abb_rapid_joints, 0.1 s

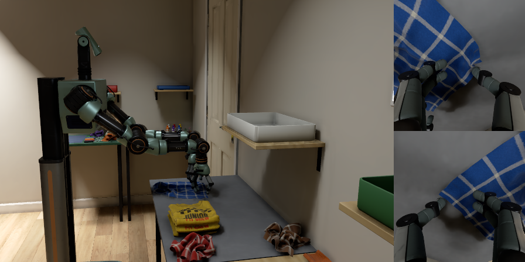R joints 44 -13 44 -6 -87 -132, 630 -100 796, 3 6 -100, -78 63 1, 47, tips 0 -33 145, 12 31 147, -12 31 147. L joints 40 -15 50 -8 -88 -137, 619 79 799, 5 -7 -100, 83 55 0, 43, tips 0 31 145, 12 -29 147, -12 -29 147. Torso joints 721. Base. Camera 431 -1788 1413, 10 98 -18, 100 -10 1
T_ROB_R: MoveAbsJ [44.2,-12.6,44.1,-6.1,-86.7,-131.9], vmax, fine, tool0;
T_ROB_R: g_MoveTo 47.3;
T_ROB_R: Set_thumb [0.0,-33.0,145.2];
T_ROB_R: Set_index [11.5,31.3,146.8];
T_ROB_R: Set_middle [-11.5,31.4,147.2];
T_ROB_L: MoveAbsJ [40.4,-15.0,50.4,-7.7,-88.1,-136.9], vmax, fine, tool0;
T_ROB_L: g_MoveTo 42.9;
T_ROB_L: Set_thumb [0.0,30.6,145.2];
T_ROB_L: Set_index [11.5,-29.4,146.7];
T_ROB_L: Set_middle [-11.5,-29.3,146.7];
Set_torso [721.0];
Set_base [0.0,0.0,0.0];

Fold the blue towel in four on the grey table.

T_ROB_R: MoveAbsJ [45.2,-12.4,42.1,-5.8,-86.0,-131.2], vmax, fine, tool0;
T_ROB_R: g_MoveTo 46.1;
T_ROB_R: Set_thumb [0.0,-32.8,145.2];
T_ROB_R: Set_index [11.5,30.9,147.0];
T_ROB_R: Set_middle [-11.5,31.1,147.2];
T_ROB_L: MoveAbsJ [40.4,-15.0,50.1,-7.7,-87.9,-136.9], vmax, fine, tool0;
T_ROB_L: g_MoveTo 43.5;
T_ROB_L: Set_thumb [0.0,31.2,145.1];
T_ROB_L: Set_index [11.5,-29.8,146.7];
T_ROB_L: Set_middle [-11.5,-29.8,146.8];
Set_base [-0.1,-0.3,0.0];
